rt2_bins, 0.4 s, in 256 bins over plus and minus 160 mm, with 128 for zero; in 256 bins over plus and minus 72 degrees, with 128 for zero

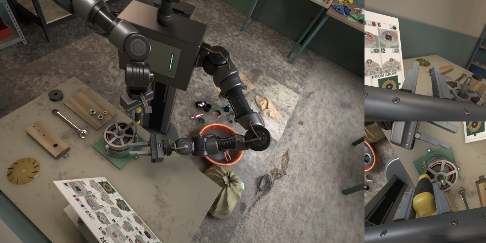R 407 31 295, -1 -1 -100, 85 -53 0, 29. L 510 57 196, 43 -90 1, -90 -43 0, 24. Base. Camera 858 215 973, -58 -1 -81, -27 95 18

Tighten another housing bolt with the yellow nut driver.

0 128 128 128 127 128 38 255 128 128 128 128 128 128 199 128 128 128
